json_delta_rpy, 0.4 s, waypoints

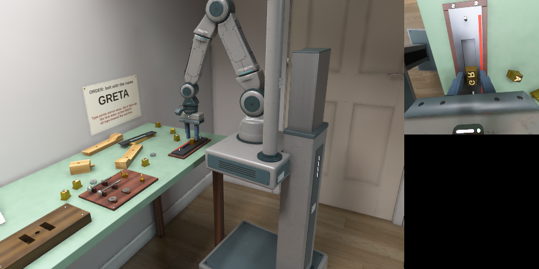R 350 77 49, 0 0 -100, 99 12 0, 36. Base. Camera -496 1050 545, 59 -73 -35, -79 -62 -4

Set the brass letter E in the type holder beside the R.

{"arm": {"position": {"x": 74.4, "y": -27.2, "z": 24.8}, "rotation": {"roll": -0.1, "pitch": 0.1, "yaw": 10.2}, "grip": 0.36}, "base": {"forward": 0.2, "left": 0.0, "turn_left": 0.0}}
